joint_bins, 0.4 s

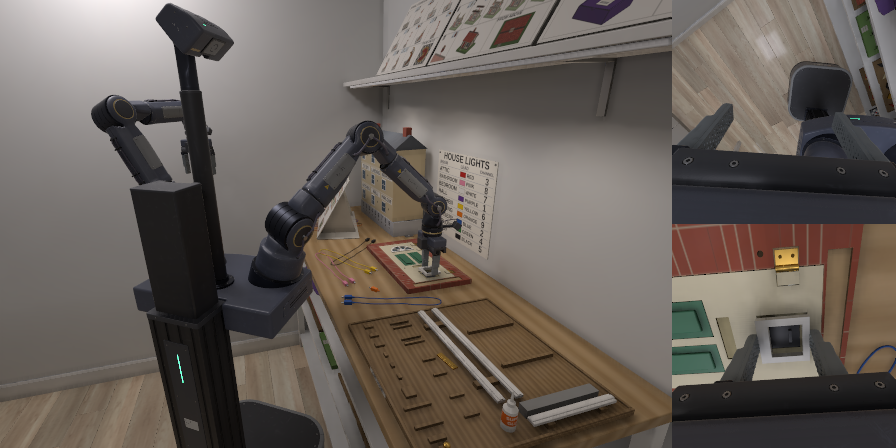R joints 22 38 -41 87 17 47 -9, 355 -568 924, 0 1 -100, -81 -58 0, 55. L joints -6 -9 -4 99 -21 90 2, 322 311 1230, 0 0 -100, 0 -100 0, 110. Torso joints 588. Base. Camera -807 -672 1471, 89 34 -32, 34 -94 -3

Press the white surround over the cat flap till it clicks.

129 130 129 128 129 126 129 104 128 128 128 128 128 128 128 255 128 128 128 128
